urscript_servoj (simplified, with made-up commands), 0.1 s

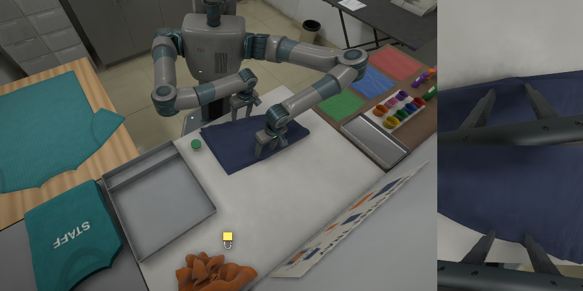R joints 94 -8 -87 111 -86 91 -92, 358 163 837, 0 0 -100, 52 -85 0, 71. L joints 118 48 -121 115 -78 74 -88, 541 277 836, 0 0 -100, 52 -85 0, 71. Torso joints 543. Base. Camera 1063 87 1715, -52 -3 -85, -7 100 1
right: servoj([1.6435, -0.1369, -1.5183, 1.9407, -1.4937, 1.5868, -1.6139])
right: rq_move(114)
left: servoj([2.0544, 0.8429, -2.1192, 2.0155, -1.3579, 1.2877, -1.5352])
left: rq_move(114)
set_torso([0.543])
set_base([0.000, 0.000, 0.0000])

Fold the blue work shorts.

right: servoj([1.6154, -0.1375, -1.5517, 1.9457, -1.5311, 1.5688, -1.6102])
left: servoj([2.0199, 0.8446, -2.1290, 2.0286, -1.3983, 1.2595, -1.5163])
set_base([0.000, 0.000, -0.0001])
